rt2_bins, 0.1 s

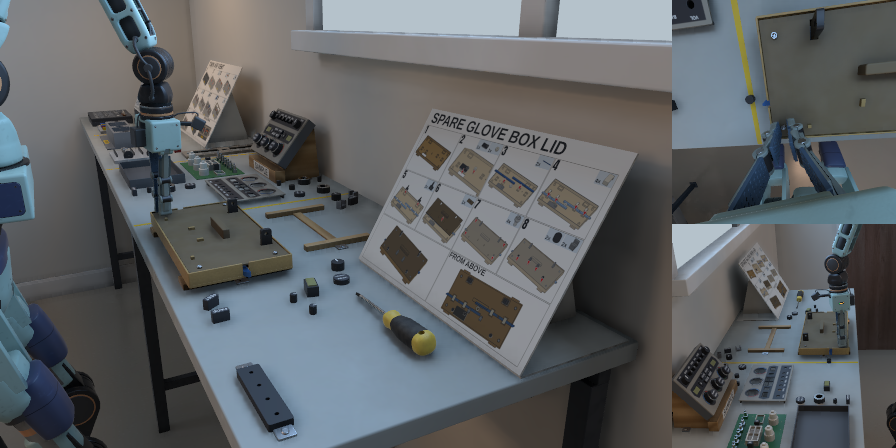R 333 45 58, -4 5 -100, 17 -98 -6, 13. Base. Camera 143 -1171 422, 41 85 -33, 90 -44 -1

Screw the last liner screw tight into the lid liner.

0 128 128 128 130 126 173 231 128 128 128
